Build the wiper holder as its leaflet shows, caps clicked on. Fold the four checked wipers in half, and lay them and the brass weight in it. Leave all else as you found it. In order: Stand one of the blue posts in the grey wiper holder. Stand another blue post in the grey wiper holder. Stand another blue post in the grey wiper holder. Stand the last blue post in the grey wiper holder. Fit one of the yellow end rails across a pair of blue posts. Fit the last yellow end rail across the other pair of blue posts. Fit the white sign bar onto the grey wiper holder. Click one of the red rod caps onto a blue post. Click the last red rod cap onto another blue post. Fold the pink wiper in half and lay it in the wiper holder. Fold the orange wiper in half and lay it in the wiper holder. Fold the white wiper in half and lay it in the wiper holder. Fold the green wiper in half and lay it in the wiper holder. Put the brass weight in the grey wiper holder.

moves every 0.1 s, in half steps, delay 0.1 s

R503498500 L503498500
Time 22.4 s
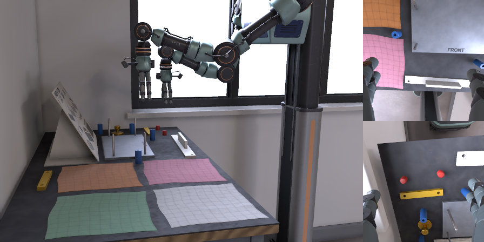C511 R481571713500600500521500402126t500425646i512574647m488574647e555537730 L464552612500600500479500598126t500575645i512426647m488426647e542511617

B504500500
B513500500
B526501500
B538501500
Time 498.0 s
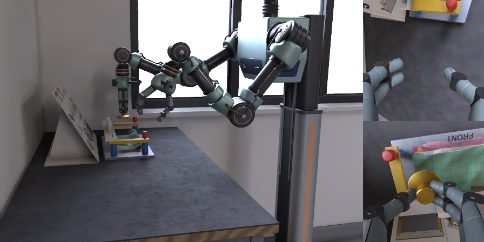C511 R436574665500600500517500401018t500483645i512518646m488518646e509540688 L473564577459591495585540533059t500539646i512462646m488462647e554565594

R515496441
R515496441500496500500
R514496443500496500500
R514498445
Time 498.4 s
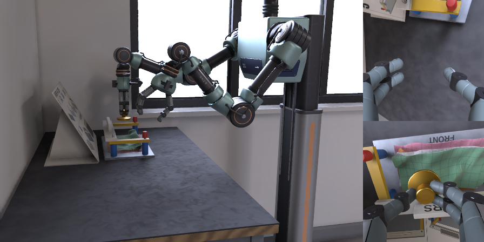C511 R438575653500600500519500402018t500483645i512518646m488518646e510537680 L473564576459591495585540533059t500539646i512462646m488462647e554565594

R513504450499496501500
R509516463
R506530478
R504536493
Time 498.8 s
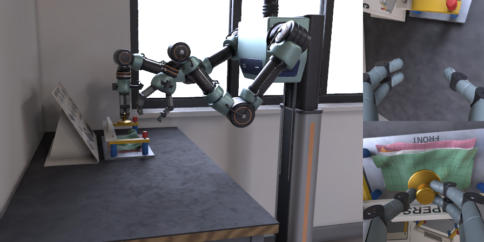C511 R440577643499600500521500402018t500483645i512518646m488518646e512535675 L473564576459591495585540533059t500539646i512462646m488462647e554565594

R503532500
R501520501
R501508501
hold
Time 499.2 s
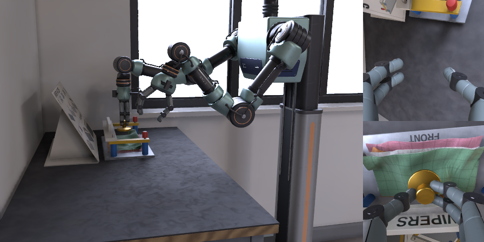C511 R439584643500600500521500402018t500483645i512518646m488518646e512536675 L473564577459591495585540533059t500539646i512462646m488462647e554565594

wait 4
R503496503
hold
hold
R503494503
hold
R503496503
R504500501
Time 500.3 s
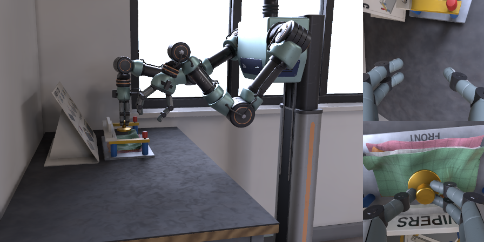C511 R439584643499600500521500402018t500483645i512518646m488518646e512536675 L473564576459591495585540533059t500539646i512462646m488462647e554565594

R504504501
R503506500
R501506501
R503504503
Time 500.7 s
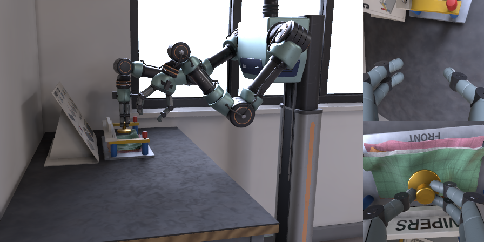C511 R439586643500600500521500402018t500483645i512518646m488518646e513537675 L473564576459591495585540533059t500539646i512462646m488462647e554565594

R503504503
R504504501
R504504501
R504506501
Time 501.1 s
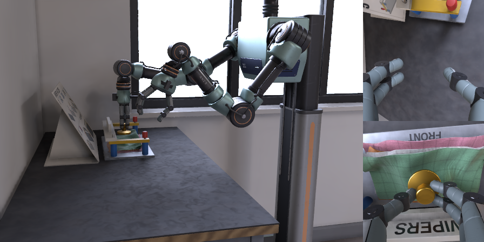C511 R439587643500600500521500402018t500483645i512518646m488518646e513537675 L473564576459591495585540533059t500539646i512462646m488462647e554565594

R501506501
R501506501
R501504501
R504504501
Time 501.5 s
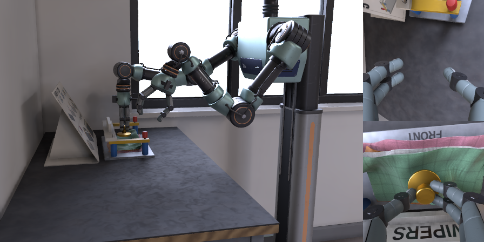C511 R439590643500600500521500402018t500483645i512518646m488518646e513537676 L473564576459591495585540533059t500539646i512462646m488462647e554565594

R504504501
R504504501
R504506501501500499500
R503506503
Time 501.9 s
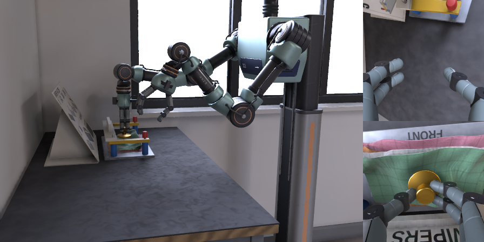C511 R439591643500600500521500402018t500483645i512518646m488518646e513537676 L473564576459591495585540533059t500539646i512462646m488462647e554565594

R501504501
R501504501
R504504501
R503504503
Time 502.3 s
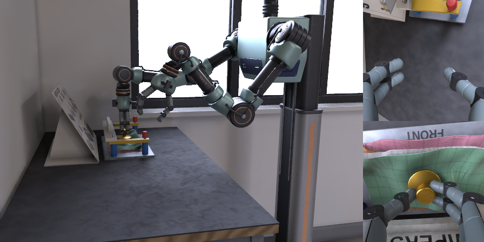C511 R439593643500600500521500402018t500483645i512518646m488518646e512536676 L473564576459591495585540533059t500539646i512462646m488462647e554565594

R504504501
R503504503
R504504501
R503504503
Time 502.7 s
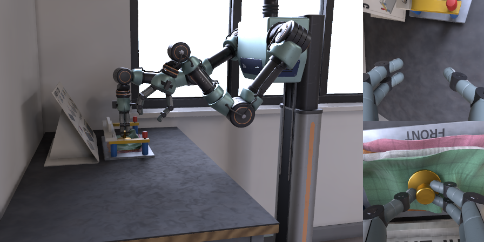C511 R439595643500600500521500402018t500483645i512518646m488518646e512537676 L473564576459591495585540533059t500539646i512462646m488462647e554565594

R503504500
R503506503
R504504501
hold
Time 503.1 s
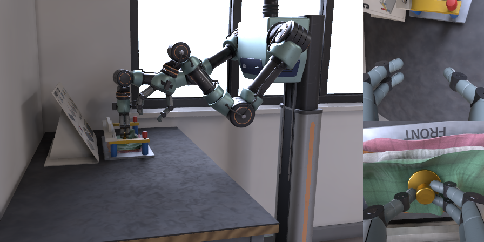C511 R439597643500600500521500402018t500483645i512518646m488518646e512537676 L473564576459591495585540533059t500539646i512462646m488462647e554565594

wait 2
R503500503t500517493m500484494
Rt500508497i500493498m500493498
Rt500499500i500501500m500501500
Rt500498500i500502500m500502500
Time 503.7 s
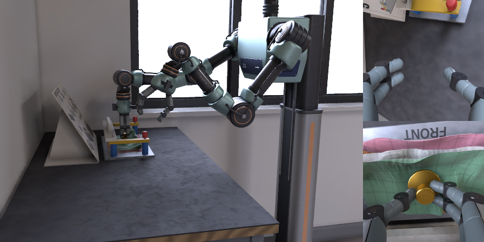C511 R439597643500600500521500402019t500482645i512518646m488518647e512537676 L473564576459591495585540533059t500539646i512462646m488462647e554565594

Rt500498500i500503500m500503500
Rt500497500i500504500m500504500
Rt500490500i500510500m500509500
Rt500489500i500510500m500510500
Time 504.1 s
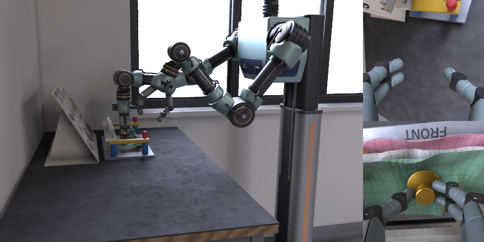C511 R439598643500600500521500402026t500479645i512522647m488522647e512537676 L473564576459591495585540533059t500539646i512462646m488462647e554565594

hold
Rm500504500
hold
R503498500
hold
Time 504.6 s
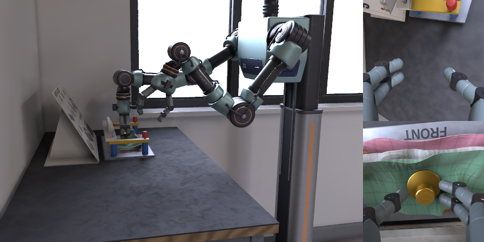C511 R439598643500600500521500402045t500469645i512531647m488531647e512537676 L473564576459591495585540533059t500539646i512462646m488462647e554565594

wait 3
R503498503
hold
hold
R504492501
R504480501
R504466501
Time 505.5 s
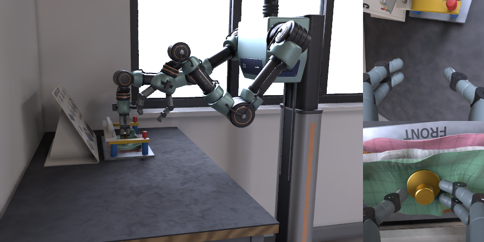C511 R439598643500600500521500402045t500468645i512531647m488531647e512537676 L473564576459591495585540533059t500539646i512462646m488462647e554565594

R504454501
R503448503
R503442503t500498501i500502500m500502500
R503444508t500489501i500510500m500510500
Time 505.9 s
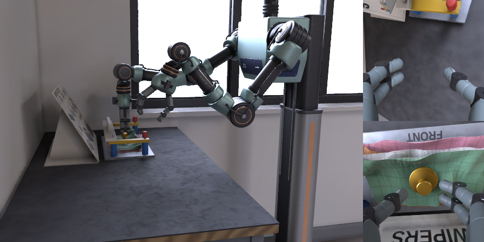C511 R440590643500600500521500402045t500468645i512531647m488531647e512537676 L473564576459591495585540533059t500539646i512462646m488462647e554565594

R504446514t500481500i500518500m500518500
R502454525499500504500t500480500i500520500m500520500
R499462534498500511500
R500472545498500514500
